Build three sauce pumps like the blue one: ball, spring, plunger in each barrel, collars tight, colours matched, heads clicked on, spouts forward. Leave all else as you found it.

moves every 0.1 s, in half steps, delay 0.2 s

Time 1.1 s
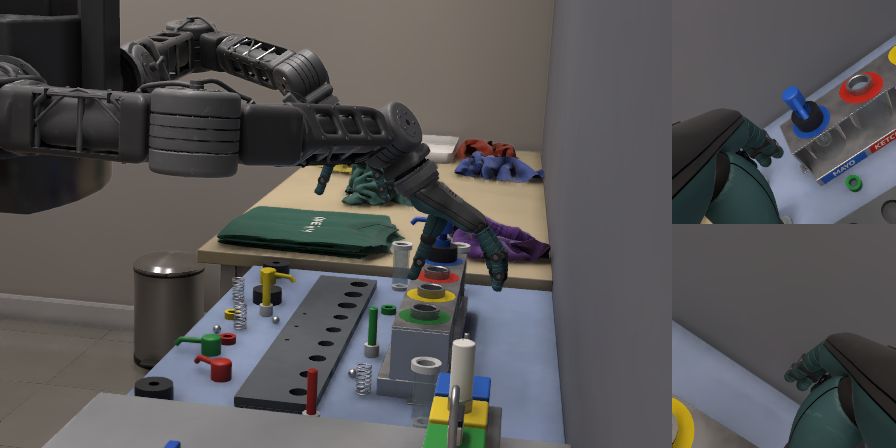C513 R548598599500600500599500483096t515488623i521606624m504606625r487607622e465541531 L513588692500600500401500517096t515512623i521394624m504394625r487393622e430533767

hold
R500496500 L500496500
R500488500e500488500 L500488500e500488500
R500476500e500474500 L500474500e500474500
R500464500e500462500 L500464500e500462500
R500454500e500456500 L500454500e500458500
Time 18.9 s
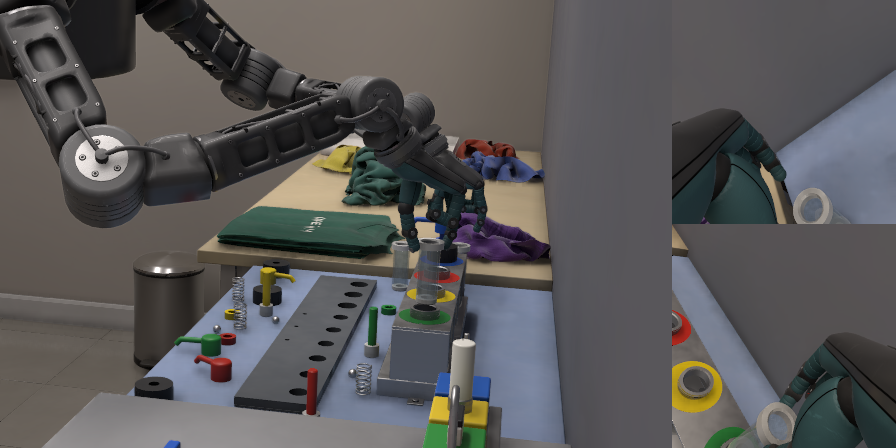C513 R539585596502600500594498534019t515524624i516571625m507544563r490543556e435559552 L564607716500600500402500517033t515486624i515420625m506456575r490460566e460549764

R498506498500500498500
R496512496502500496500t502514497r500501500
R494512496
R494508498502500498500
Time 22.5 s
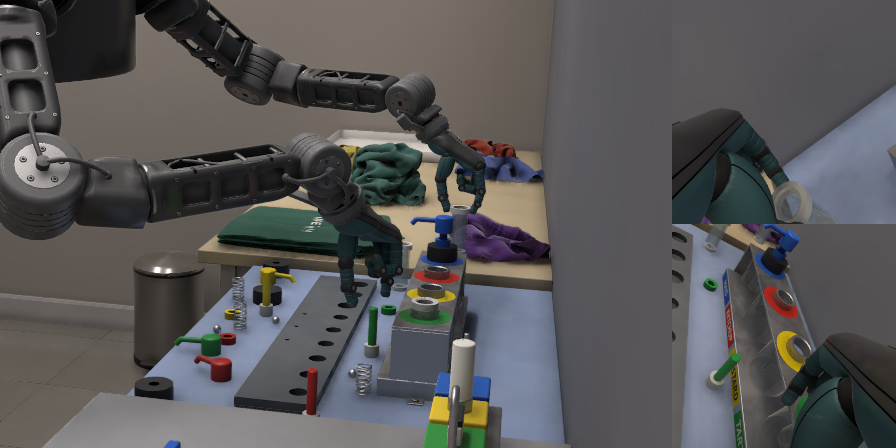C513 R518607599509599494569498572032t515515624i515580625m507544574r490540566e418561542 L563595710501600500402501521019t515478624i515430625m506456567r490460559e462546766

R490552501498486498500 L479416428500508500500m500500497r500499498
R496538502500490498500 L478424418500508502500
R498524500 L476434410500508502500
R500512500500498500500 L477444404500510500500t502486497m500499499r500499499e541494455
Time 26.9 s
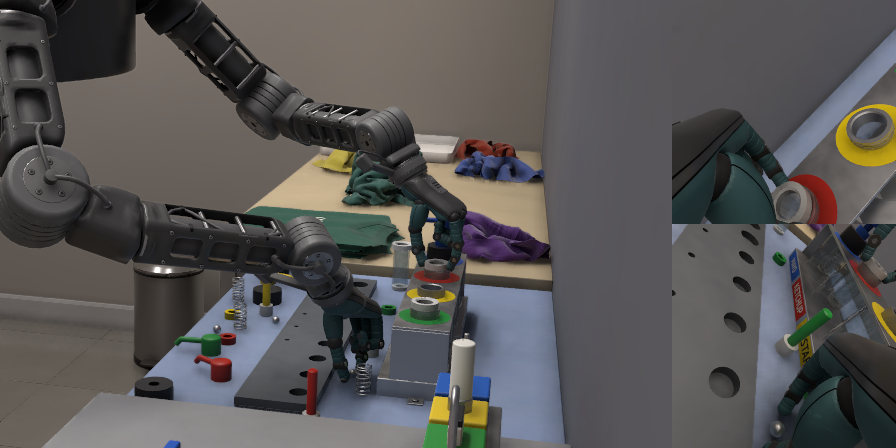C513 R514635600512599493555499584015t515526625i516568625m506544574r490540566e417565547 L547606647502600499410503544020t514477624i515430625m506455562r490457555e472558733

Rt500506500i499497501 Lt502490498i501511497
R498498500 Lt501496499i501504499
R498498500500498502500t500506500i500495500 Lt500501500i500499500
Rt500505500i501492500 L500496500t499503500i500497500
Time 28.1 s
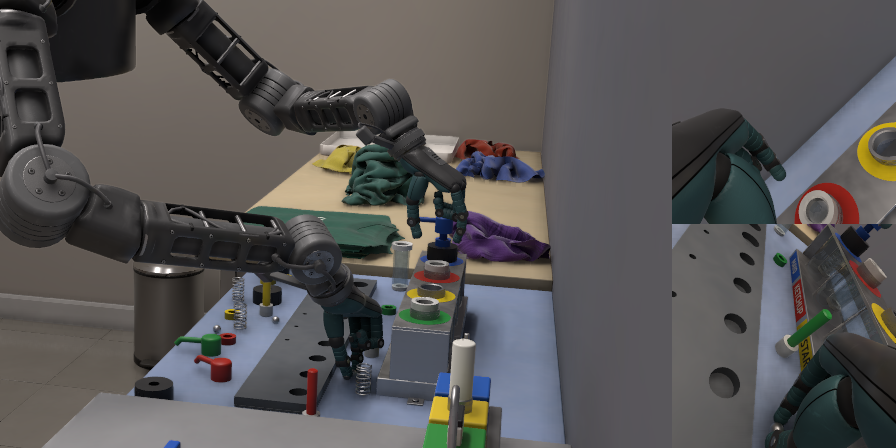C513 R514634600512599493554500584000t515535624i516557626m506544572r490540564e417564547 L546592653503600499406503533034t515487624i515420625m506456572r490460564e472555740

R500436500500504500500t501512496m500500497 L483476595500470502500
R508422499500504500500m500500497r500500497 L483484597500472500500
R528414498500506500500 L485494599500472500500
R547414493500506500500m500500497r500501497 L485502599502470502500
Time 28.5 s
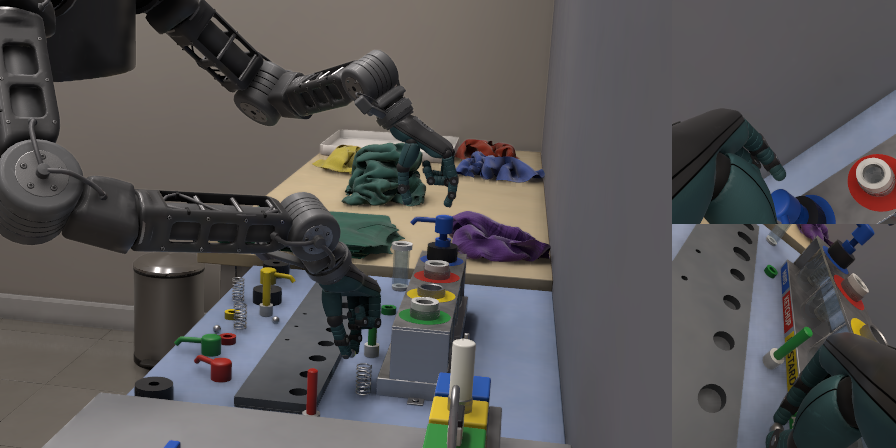C513 R513623600512599493556500583000t515535624i516557626m506544569r490540561e417562543 L543584673502600499401502512033t515486624i515420625m506456574r490459566e466553753

R561420492502508500500 L485512599502470502500e462480559
R569430489502508500500m500500497r500501498 L485522595500472500500e460478557
R569446491500508502500 L487538591500472500500e458484549
R563460490500506502500 L488552581500472502500e461490535
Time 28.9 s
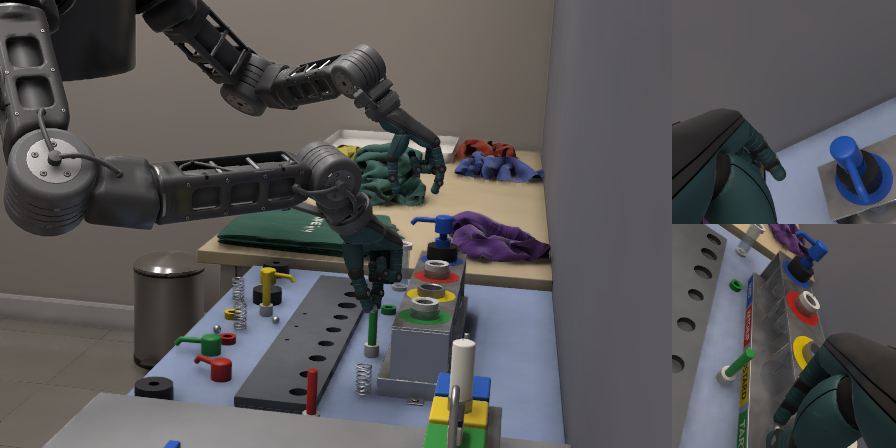C513 R522607599512599493559499580000t515536624i516557626m506544566r490541558e423559543 L540585691502600500400502493033t515486624i515420625m506456574r490459566e460550763

R551476492500506500500m500501498r500501499 L492560562500476502500
R537490493 L493560540500482500500
R520502495498504498500 L494552522500488500500
R510504499 L497540510500492500500
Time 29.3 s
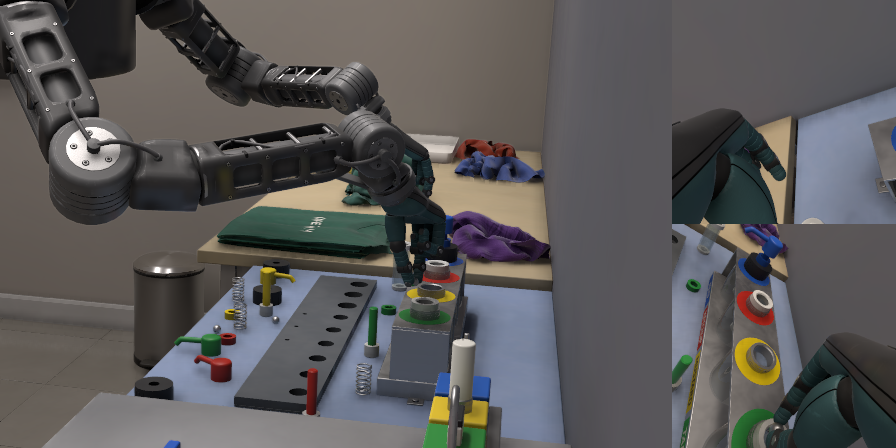C513 R535598597510599493563499577000t515536624i516557626m506544564r490542556e434556547 L537595709501600500404501474033t515486624i515420625m506456574r490459566e452548771

R504504500500502500500 L500526502
R502502500 L500514500
L500506500
hold
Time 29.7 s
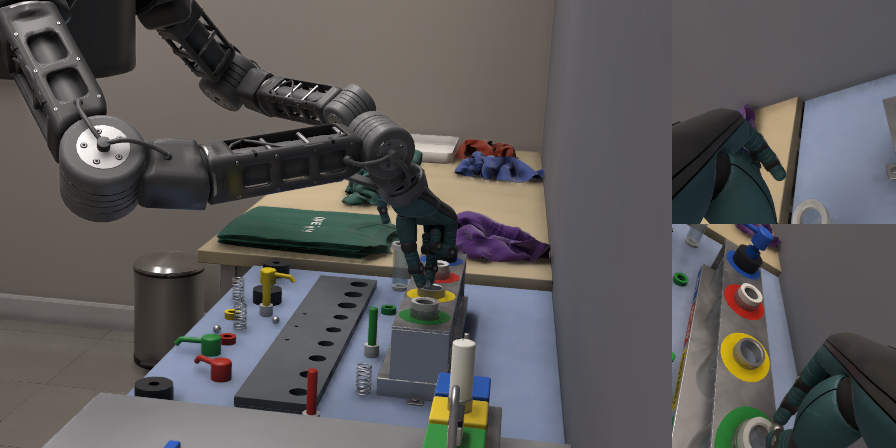C513 R538598596511599492565499576001t515536624i516557626m506545563r490543556e436556548 L537604712502600500405501467033t515486624i515420625m506456574r490459566e449550771

hold
hold
R500512500 L500516500500498500500
R498522500 L502532500
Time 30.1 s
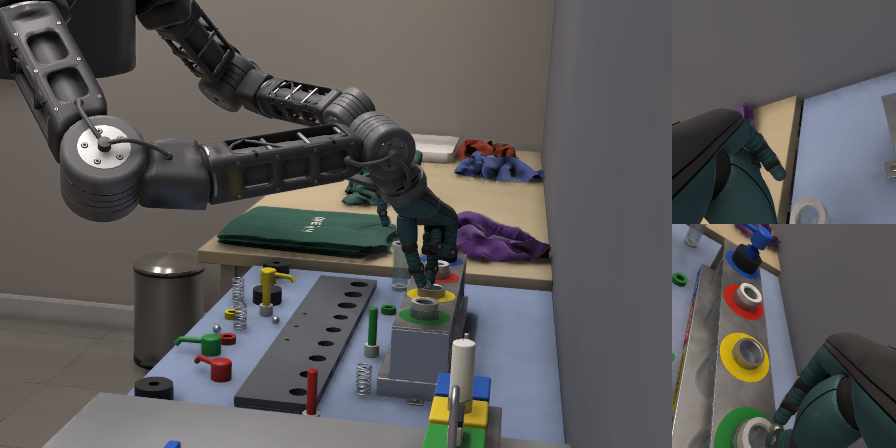C513 R538598596511599492565499576001t515536624i516557626m506545563r490543556e436556548 L537605712502600500405501467033t515486624i515420625m506456574r490459566e449550770

R498522500 L502540500
R500516498 L502536500500500502500
R502510498 L502528500
R500506500 L500520500
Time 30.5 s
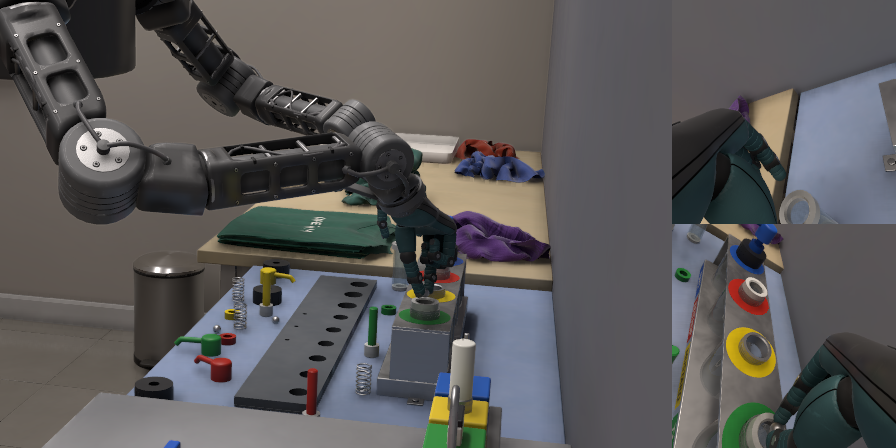C513 R538602596510599492565499576001t515536624i516557626m506545562r490543556e435557549 L537612712501600500406501467033t515486624i515420625m506456574r490459566e448553768

L498512500
L500508500
hold
hold
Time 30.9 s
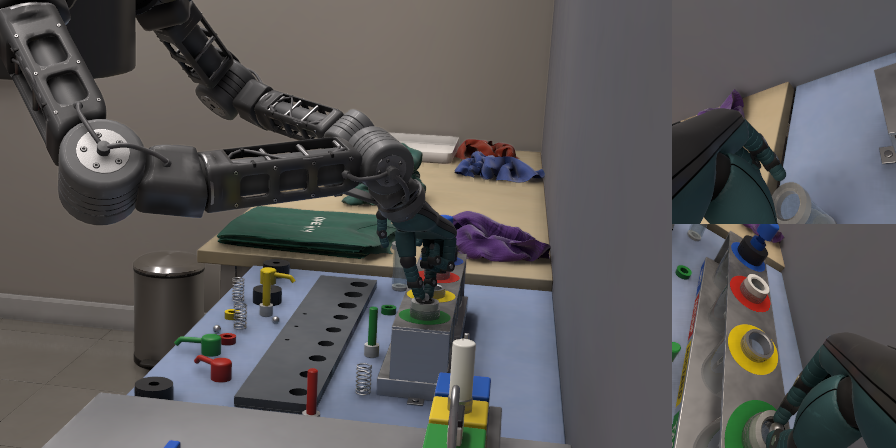C513 R538603596511599492565499576001t515536624i516557626m506545562r490543556e435557549 L537615712501600500406500467033t515486624i515420625m506456574r490459566e448554768

hold
Rt502509498i502491497 L498500500t500495500i500505500
Rt501503499i501497499
Rt500499500i500501500 L498500500t500495500i500505500
Rt500497500i499503500 Lt500496500i500505500
R494494506502496502500t500495500i499505500 Lt500497500i500505500
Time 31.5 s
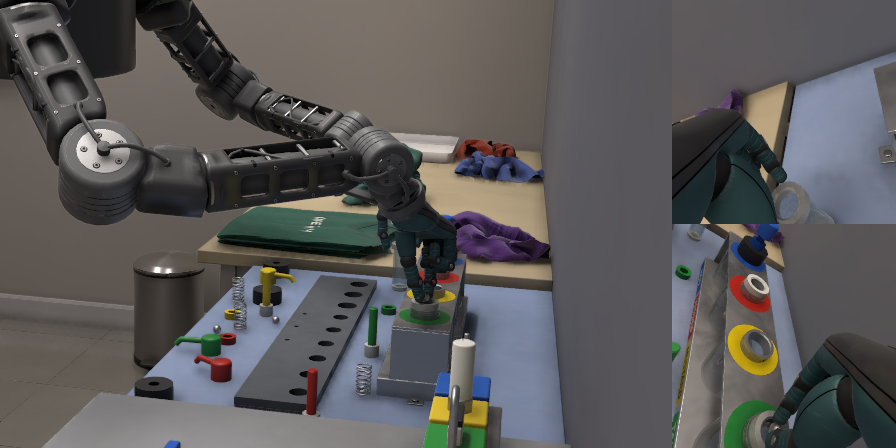C513 R538603596511599492565499576002t515535624i516558626m506545562r490543556e435557549 L537615712501600500406500467027t515482624i515424625m506456574r490459566e448554768

R485490515502494502500t500491500i499511499m500499505r500498504 Lt500497500i500505500
R470494532504492504500t500494500i499508499m500499504r500497506 Lt500496500i500505500
R452506549504490506500m500499507r500498506 L498498500t500501500i500501500
R437516564506486506500i499500500r500500506 L498494500t500496499i501505499m500500499r500500499
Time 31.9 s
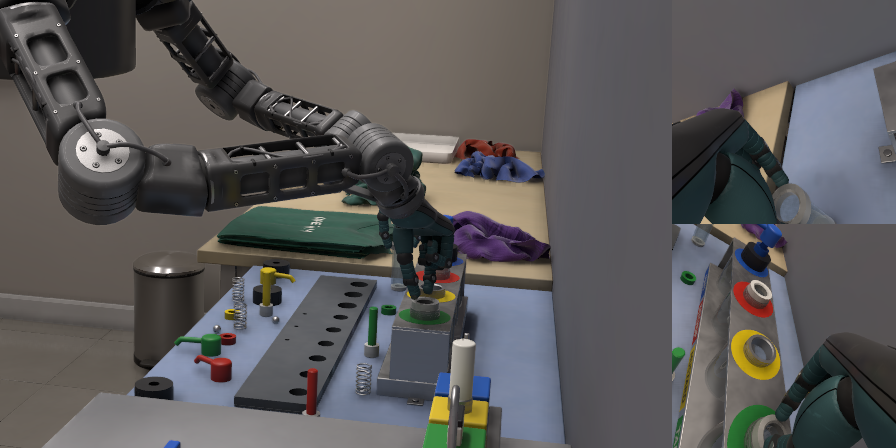C513 R536602599510599493563499578013t515527624i515566625m506544565r490541558e434557549 L537615712501600500406500467022t515479624i515429626m506456574r490459566e448554768

R429520573506486506500i500499500m500501504 L498486500t500492499i501509498m500500497r500500497
R424524579505486508500m500501503 L490472497500502498500t501489498i501510498
R426526581503486508500m500500502r500500501 L480458493500506498500t501488498i501511498m500500497r500500497e498478522
R426528579503488508500m500500502 L472446476500510500500t501488498i501512498m500500497r500500497
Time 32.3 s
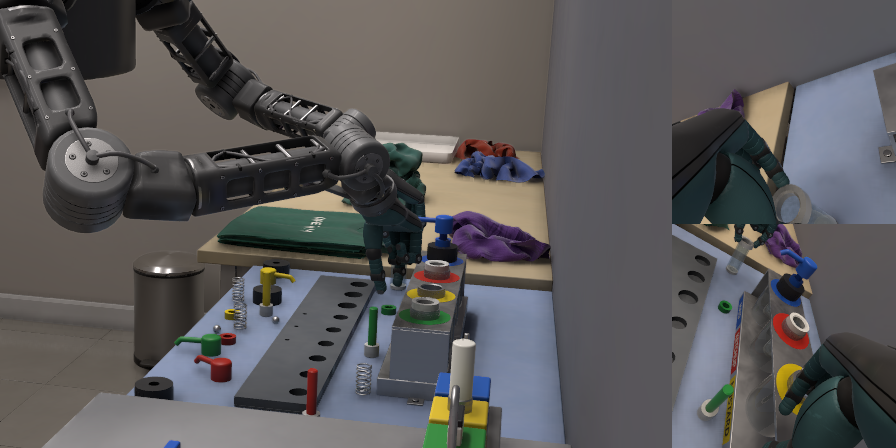C513 R524604611506600497556499583015t515526624i515568625m506544570r490540565e430560549 L537614712501600500406500467021t515479624i515430625m506456573r490459565e448554768

R426530577504488506500m500500502 L471438456500512500500t501487497i501513497m500500497
R424530577506488506500 L475440432500512502500t501485497i502514496m500500497r500500497
R426530577505486508500 L480444416500514502500m500500497
R428532577503486508500 L487448407500516500500m500500497r500499497
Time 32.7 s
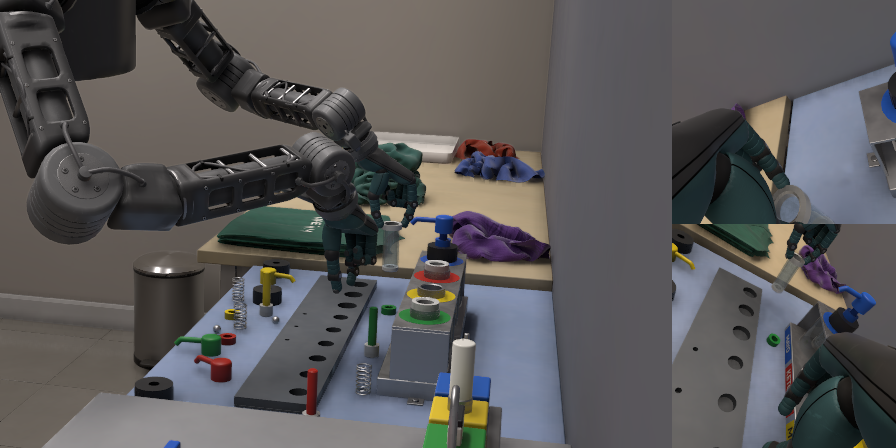C513 R508610628501600500548500588015t515526624i515568625m507544573r490540566e425565553 L531603707501600500404501473019t515478624i515431626m507456569r490459561e448550771

R428534575503488508500 L493454405500514500500
R435532568503488508500 L495460403500514500500m500500497r500499498e545522437
R448530554502488506500 L499464400500514500500e547518433
R463524539502490504500 L503468398500514500500e547516425
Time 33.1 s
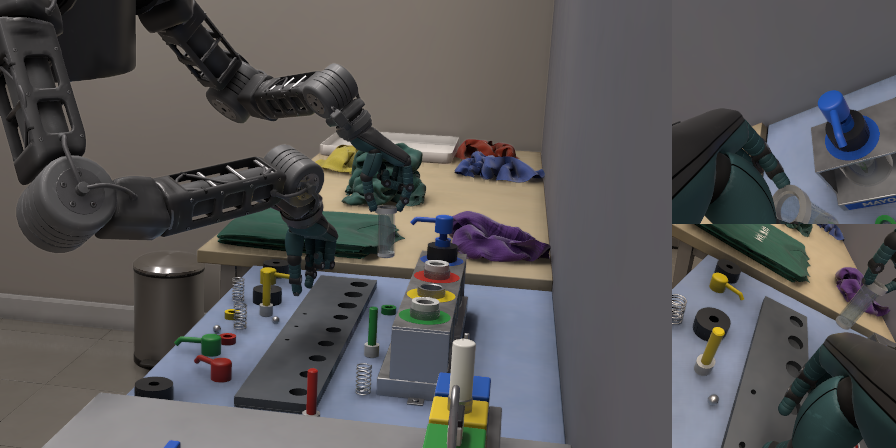C513 R492617644495600503540500592015t515526624i515568625m507544574r490540566e422570558 L528592688501600500401501483019t515478624i516431625m507456565r490459558e455556761

R474520528502492504500 L505472398500514500500m500499499r500499499e544514421
R485516515502496504500 L507476398500516500500e542508419
R493510508502498502500 L509478396500516500500e540502419
L513480397498514500500e538498417
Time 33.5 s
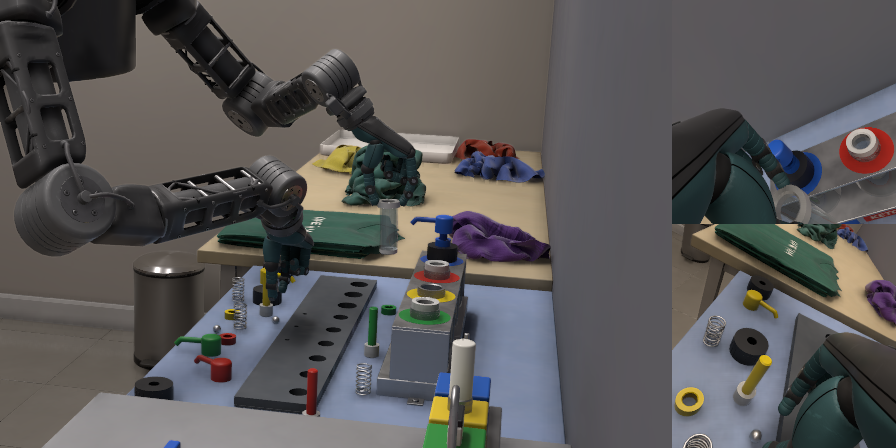C513 R483623654491600503532500595015t515526624i515568625m507544574r490540566e420572563 L528585666501600500400501493019t515478624i516431625m507456563r490458556e465559745

L517484397498514500500e534492416
R500500500 L521490397500514498500e532488416
L527494400500516498500
L530500414498514500500
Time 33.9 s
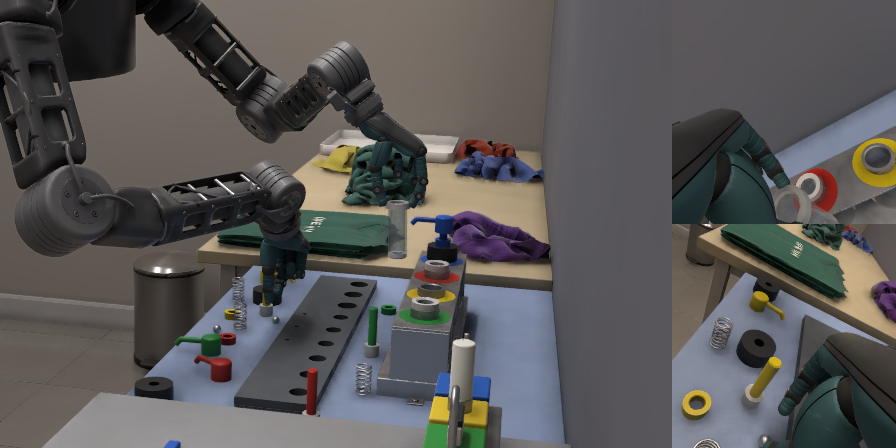C513 R482624655490599504532500595015t515526624i515568625m507544574r490540566e420573564 L532581641501600500400501506020t515478624i516431625m507455563r490457556e475558723

L531506432498512500500
L529512454500510500500
L526514474500508500500
L519512487
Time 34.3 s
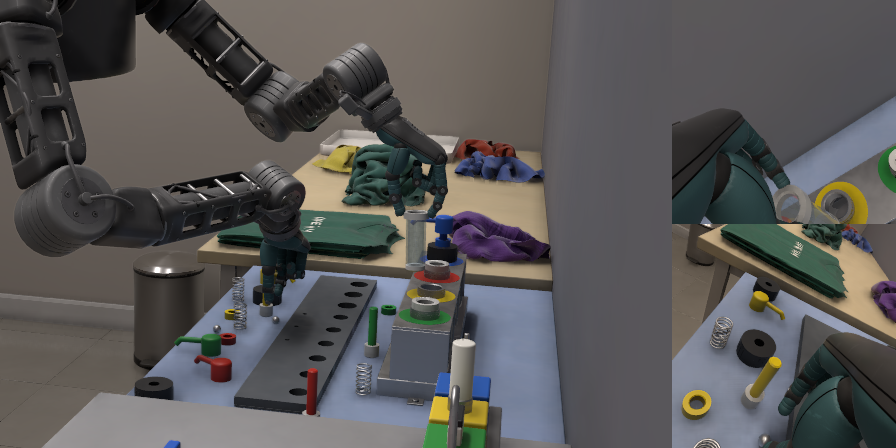C513 R482624655490599504532500595015t515526624i515568625m507544574r490540566e420573564 L538582624501600500401501515020t515478624i516431625m507455563r490457556e479554710

L512508495498502498500t502485497i501513497
L506502498
hold
hold
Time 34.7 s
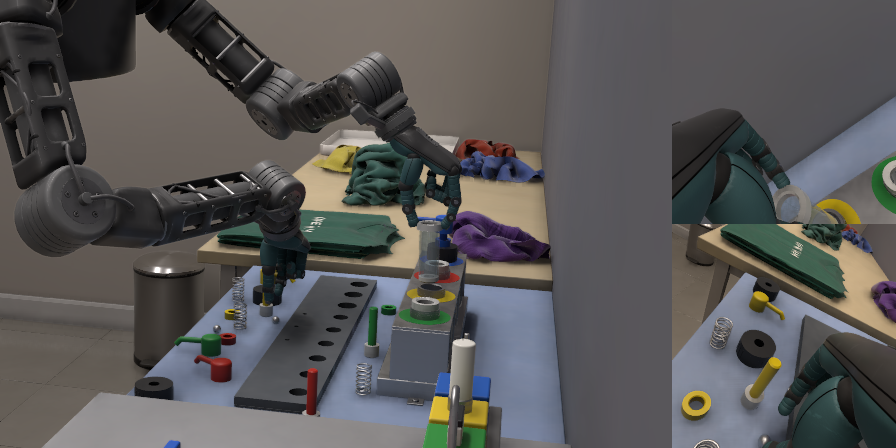C513 R482624655490599504532500595015t515526624i515568625m507544574r490540566e420573564 L541584621501600500402501518020t515478624i516431625m507455563r490457556e479554708

L504506498504500502500
L508510497508500507500
L510510495508500507500
L508510497506500504500
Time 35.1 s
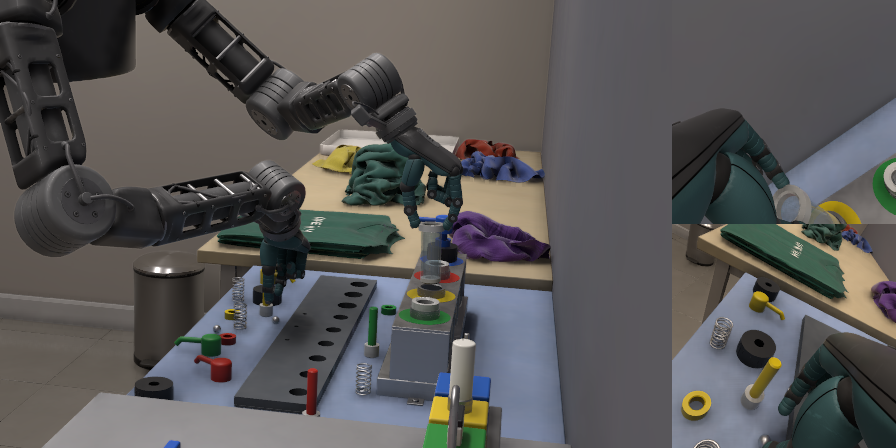C513 R482624655490599504532499595015t515526624i515568625m507544574r490540566e420573564 L542584621501600500402501519019t516478624i515431625m507455563r490457556e479554708

L504512498
L502508498
hold
L500500500
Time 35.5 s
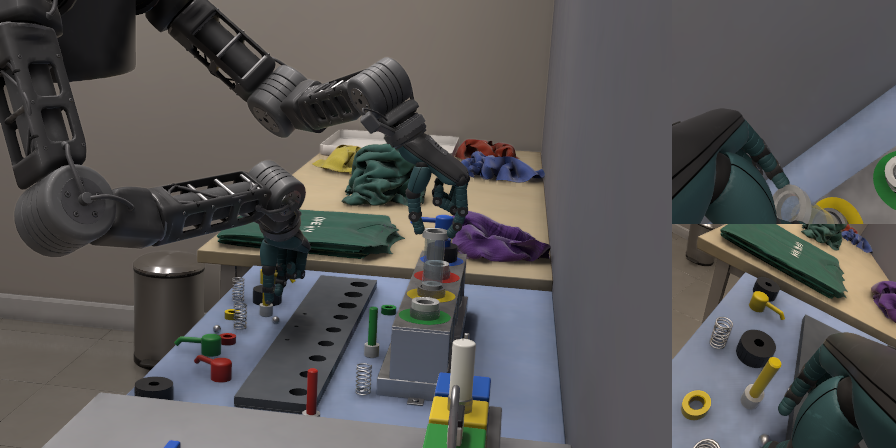C513 R482624655490599504532500595015t515526624i515568625m507544574r490540566e420573564 L543587621497600505402496518019t516478624i515431625m507455563r490457556e480552704

hold
hold
R504516502 L500514500
R506534506500498500500 L500530500
R503542508 L498552500
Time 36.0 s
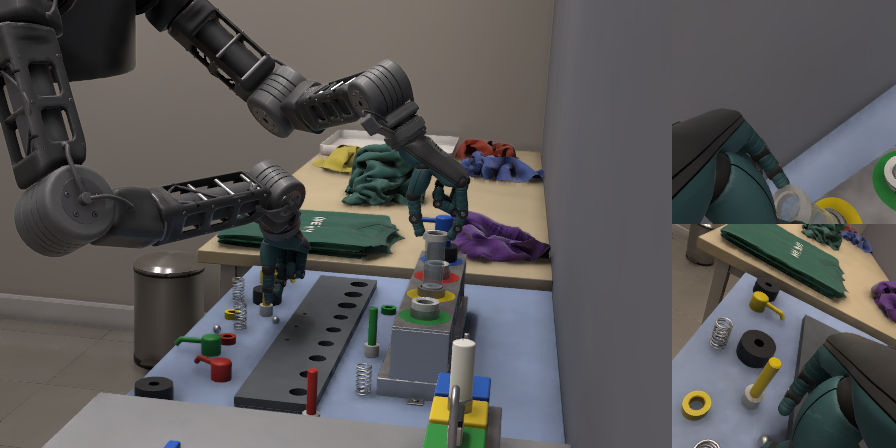C513 R482624655490599504532499595015t515526624i515568625m507544574r490540566e420573564 L543587621497600505402496519019t516478624i515431625m507455563r490457556e480552704

R504538506 L500566500
R502530502 L500566500e490510499
R500520500 L500554500
R500512500 L502536502
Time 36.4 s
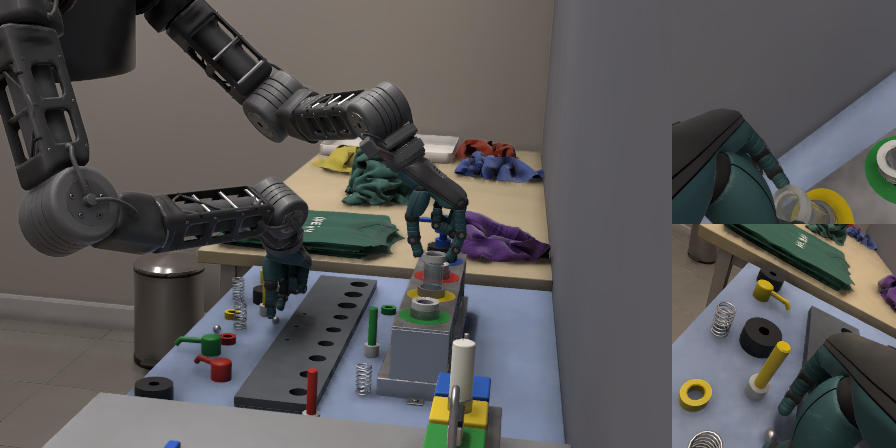C513 R483632656490599504531500595015t515526624i515568625m507544574r490540566e421574566 L543597621497600505402496519019t516478624i515431625m507455563r490457556e478555704

R500508500 L500522500
L502510500
hold
hold
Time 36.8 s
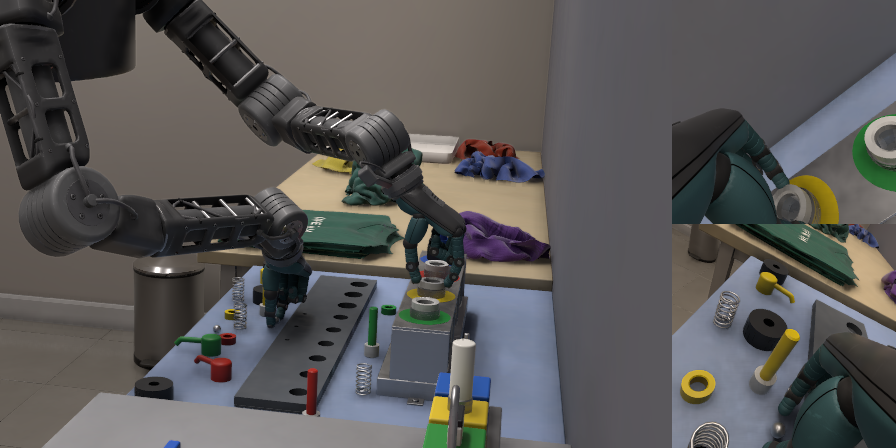C513 R483635656490599504531500595015t515526624i515568625m507544574r490540566e421574567 L543606620497600505402496519020t516478624i515431625m507455563r490457556e476556704

Rt500501500 L500500500
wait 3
Rt499501500 L500500500
Lt500485497
hold
hold
Rt500502500 Lt500486497
R500500500502500502500t500505500i500496500 L500502500t500493499i501506499
